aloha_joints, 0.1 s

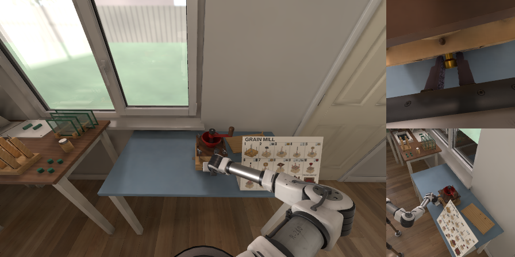R joints 56 87 -114 111 -129 52 61, 774 1 25, 46 8 -88, 17 -99 0, 21. Torso joints 674. Base. Camera 256 16 720, 79 15 -60, 18 -98 0
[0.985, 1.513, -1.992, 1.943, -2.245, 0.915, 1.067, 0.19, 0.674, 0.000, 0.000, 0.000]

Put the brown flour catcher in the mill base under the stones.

[0.986, 1.510, -1.991, 1.944, -2.255, 0.913, 1.071, 0.34, 0.674, 0.000, 0.000, 0.000]
